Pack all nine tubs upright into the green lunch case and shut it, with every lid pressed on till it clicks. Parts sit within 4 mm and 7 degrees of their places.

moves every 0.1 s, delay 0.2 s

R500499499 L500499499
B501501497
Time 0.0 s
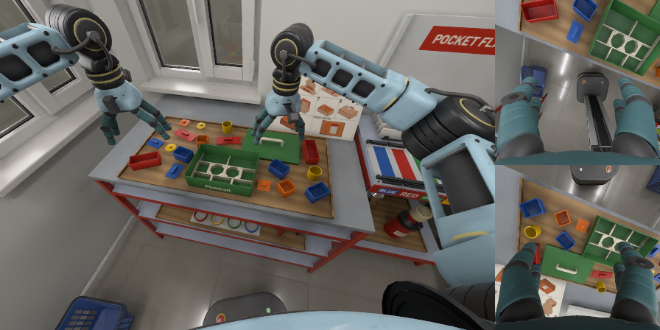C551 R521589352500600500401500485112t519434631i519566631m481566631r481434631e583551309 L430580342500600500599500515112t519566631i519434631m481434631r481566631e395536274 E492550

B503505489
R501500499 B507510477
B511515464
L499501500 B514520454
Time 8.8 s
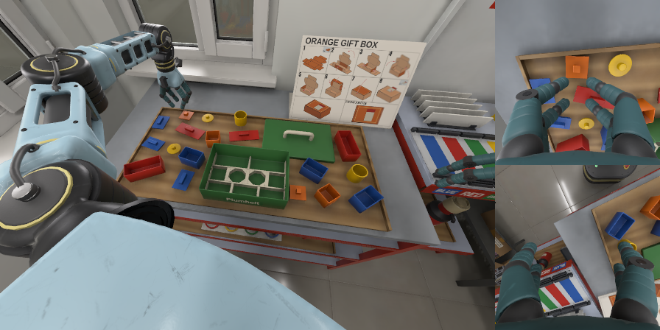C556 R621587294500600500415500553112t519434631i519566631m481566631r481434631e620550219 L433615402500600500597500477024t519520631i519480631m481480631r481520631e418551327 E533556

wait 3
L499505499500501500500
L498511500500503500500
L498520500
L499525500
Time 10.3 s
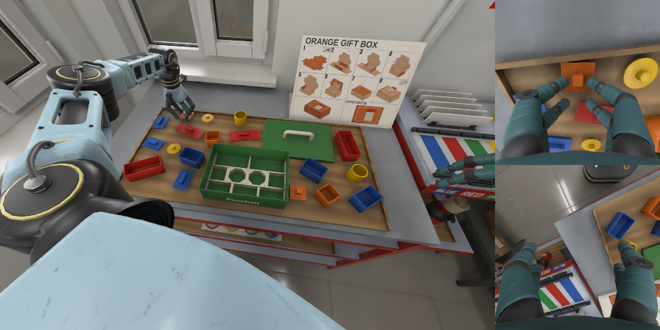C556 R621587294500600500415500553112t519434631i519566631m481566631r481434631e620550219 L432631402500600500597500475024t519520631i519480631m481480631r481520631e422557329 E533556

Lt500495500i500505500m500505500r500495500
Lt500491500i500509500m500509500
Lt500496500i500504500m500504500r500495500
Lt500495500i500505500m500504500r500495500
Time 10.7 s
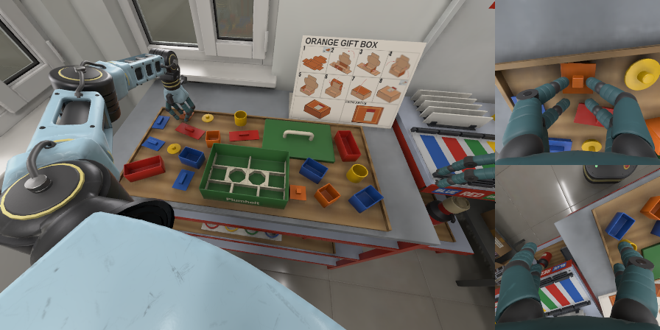C556 R621587294500600500415500553112t519434631i519566631m481566631r481434631e620550219 L432631402500600500597500475017t519516631i519483631m481483631r481518631e422557329 E533556

Lt500501500i500499500m500504500r500495500
Lt500499500i500502500m500501500r500499500
Lt500494498i500510497m500508497r500493497
Lt500489495i500517492m500514493r500486493
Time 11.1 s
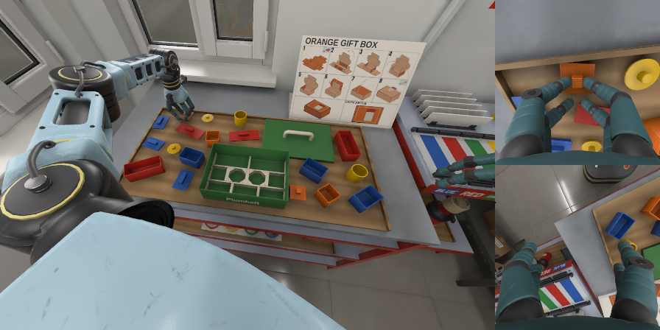C556 R621587294500600500415500553112t519434631i519566631m481566631r481434631e620550219 L432631402500600500597500475015t519515631i519485631m481488631r481513631e422557329 E533556

L500499498t500486494i500521490m500518491r500482491
L500493498
L500485498t500486495i500521491
L502471496500503500500t500486494
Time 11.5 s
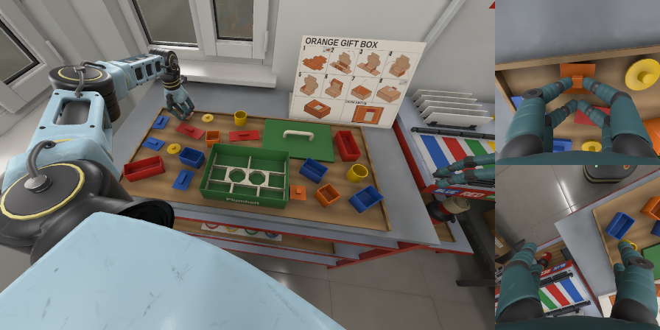C556 R621587294500600500415500553112t519434631i519566631m481566631r481434631e620550219 L432631402500600500597500475011t519513630i519487631m481495628r481506628e421556328 E533556

L504461492500508500500
L512462482500522499500
L519471471500536499500
L524483463500546500500
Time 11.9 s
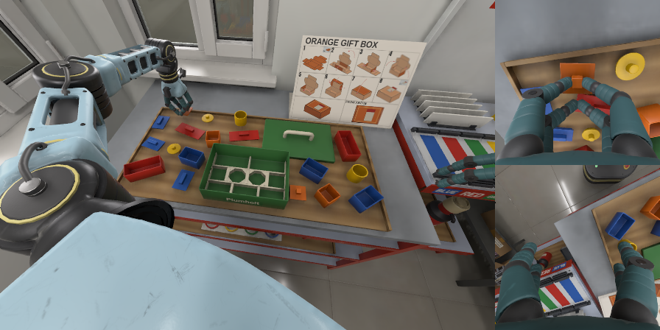C556 R621587294500600500415500553112t519434631i519566631m481566631r481434631e620550219 L434620399500600500592500462011t519513630i519486631m481495628r481506628e417553326 E533556

L527491459500551500500
R500500499 L528496458499553500500
L528498458499553500500
L526499460499549500500
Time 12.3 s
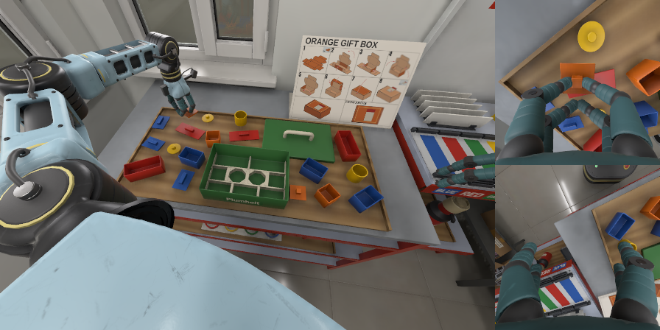C556 R621587294500600500415500553112t519434631i519566631m481566631r481434631e620550219 L443616387500600501558501418011t519513630i519486631m481495628r481506628e408551320 E533556

L523499464499544499500
L517499472499534499500
L512499480499524500500
L506500489499513500500
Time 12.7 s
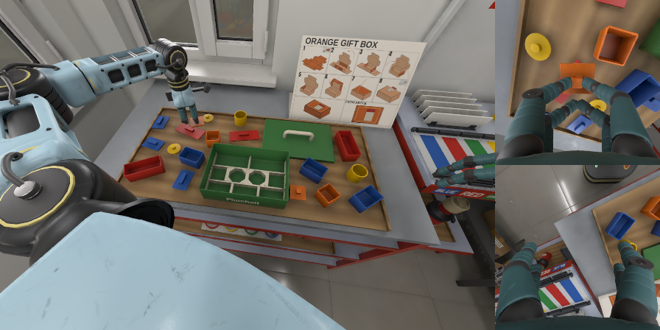C556 R621587294500600500415500553112t519434631i519566631m481566631r481434631e620550219 L450616377500600501515501401011t519513630i519486631m481495628r481506628e404552316 E533556

L503500494
hold
hold
Lt500487495i500522489
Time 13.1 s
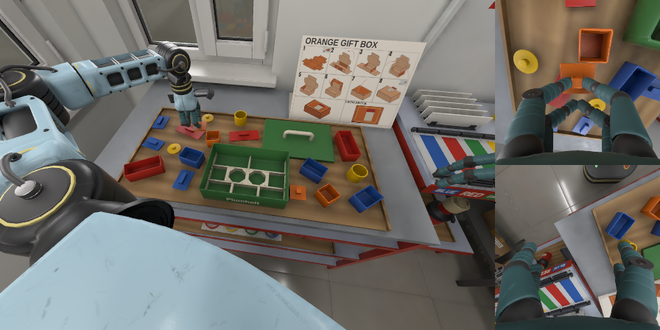C556 R621587294500600500415500553112t519434631i519566631m481566631r481434631e620550219 L451616375500600500507500400011t519513630i519486631m481495628r481506628e403552315 E533556

L500499499
hold
hold
hold
hold
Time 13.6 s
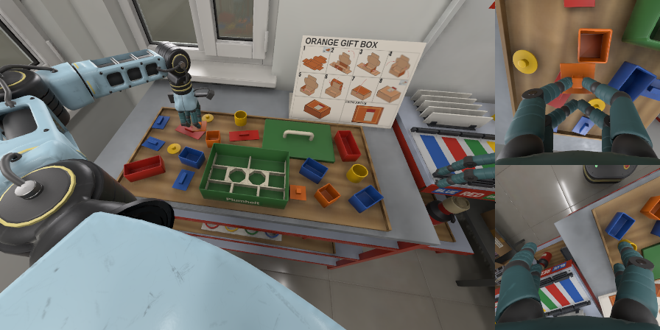C556 R621587294500600500415500553112t519434631i519566631m481566631r481434631e620550219 L451616375500600500507500400011t519513631i519487631m481495628r481506628e403552315 E533556

L506500496
L513500492
L522501488
L527501485
L525502486
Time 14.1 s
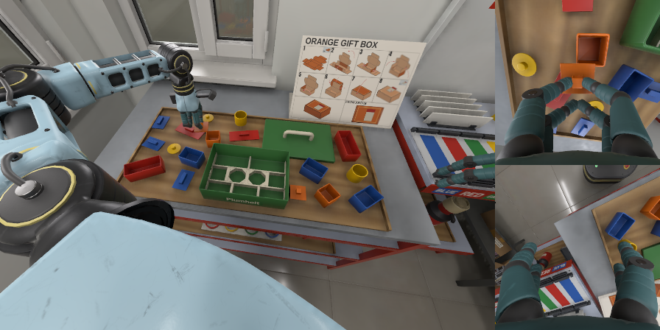C556 R621587294500600500415500553112t519434631i519566631m481566631r481434631e620550219 L456617373500600500507500400011t519513631i519487631m481495628r481506628e404552316 E533556

L520503489
L513506492
L508509494
L505512496
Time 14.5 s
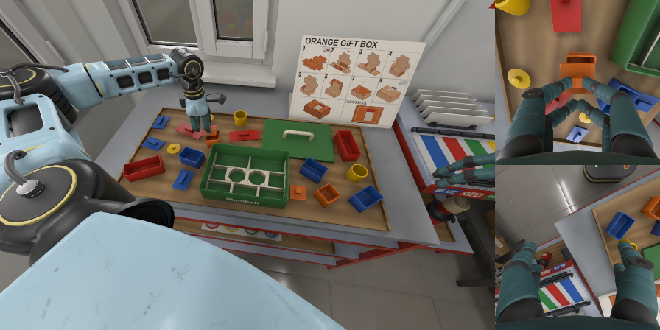C556 R621587294500600500415500553112t519434631i519566631m481566631r481434631e620550219 L462618370500600500507500400011t519513631i519487631m481495628r481506628e406552318 E533556

L502514498
L500514499
L499513499
L499510499e502498503
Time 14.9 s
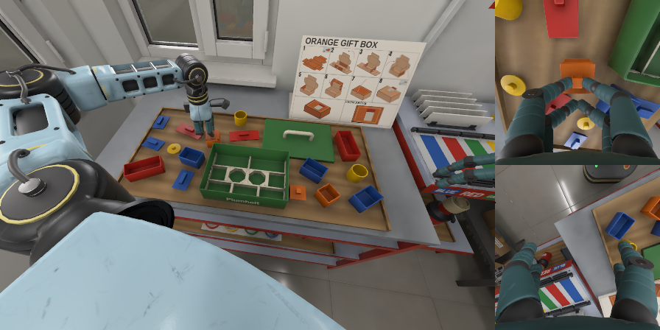C556 R621587294500600500415500553112t519434631i519566631m481566631r481434631e620550219 L463622369500600500507500400010t519513631i519487631m481495628r481506628e407553319 E533556

Le502497504
hold
hold
hold
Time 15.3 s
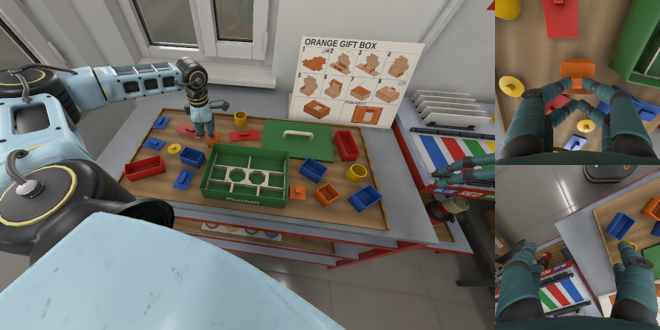C556 R621587294500600500415500553112t519434631i519566631m481566631r481434631e620551221 L463623370501600500507500400010t518513630i519486630m481495628r481506628e407552320 E533556

hold
hold
L499501500
L499492500
L500474500500500501500
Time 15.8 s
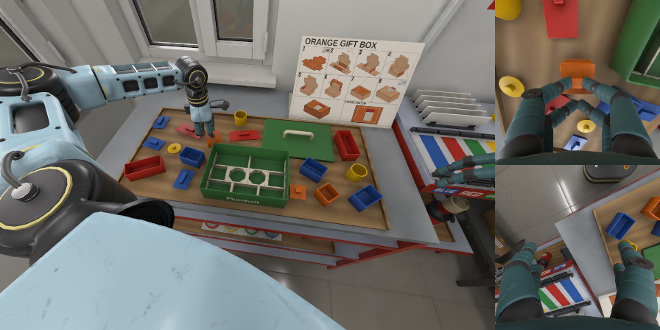C556 R621587295500600500415500553112t519434631i519566631m481566631r481434631e620550221 L463622370501600500507500400010t518513630i519486630m481495628r481506628e407552320 E533556

L501454498t500487494i500521491
L506438492501501500500
L515436485500502500500
L531453473500504500500
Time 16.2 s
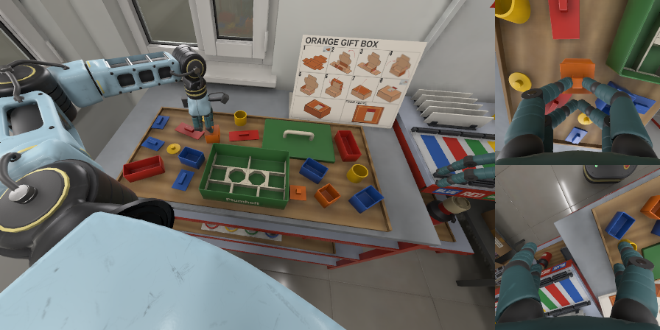C556 R621587294500600500415500553112t519434631i519566631m481566631r481434631e620550219 L464611369501600500507500400011t519513630i519486631m481495628r481506628e406550317 E533556

L547475463499505501500
L558492455500506501500e524493519
L562500451500506500500e531491522
L563503448500507500500
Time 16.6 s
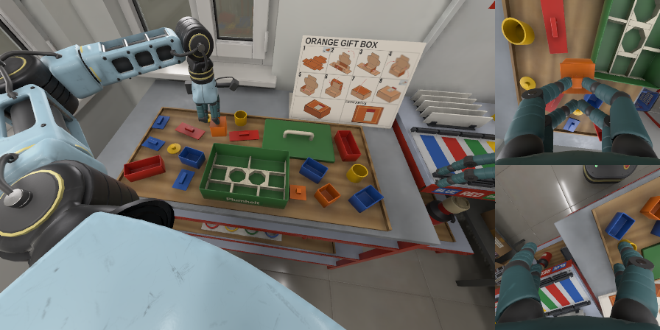C556 R621587294500600500415500553112t519434631i519566631m481566631r481434631e620550219 L476600359500600501502501400011t519512630i519486631m481495628r481506628e410548321 E533556

L563503448499507499500
L563504448499507499500
L562504449499506499500
L559504451499506499500
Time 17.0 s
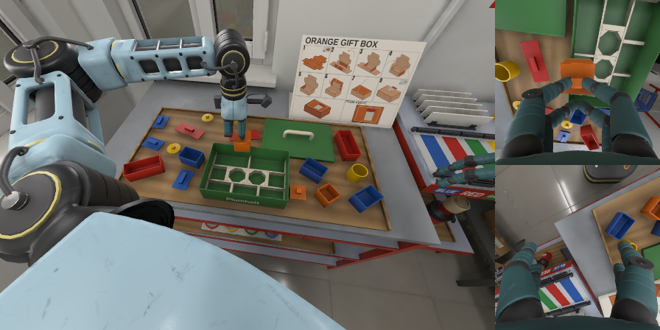C556 R621587294500600500415500553112t519434631i519566631m481566631r481434631e620550219 L499601341499600501493501400011t519512630i519486631m481495628r481506628e422545329 E533556

L554503455500505499500e554494516
L542503465500505499500e545493510
L529502475e533496506
L516501486
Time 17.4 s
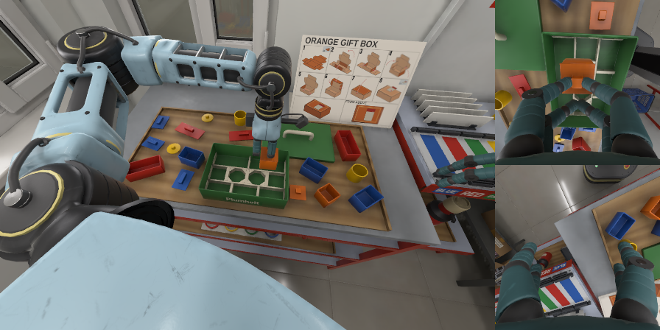C556 R620587294500600500415500553112t519434631i519566631m481566631r481434631e620550219 L516602328499600501488501401011t519512630i519486631m481495628r481506628e438543335 E533556

hold
L502500497
hold
hold
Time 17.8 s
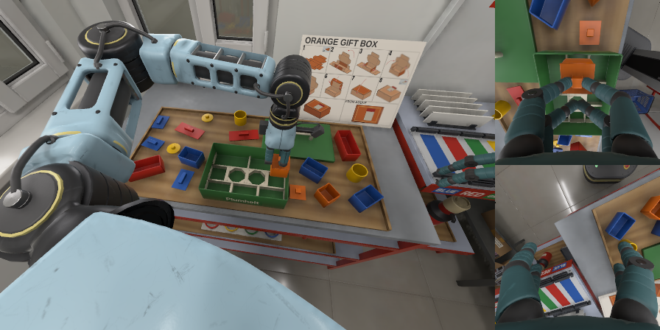C556 R620587294500600500415500553112t519434631i519566631m481566631r481434631e620550219 L519602326500600501487501401011t519512630i519486631m481495628r481506628e443543335 E533556

Li500522489
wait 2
L498500500
hold
L498500500
hold
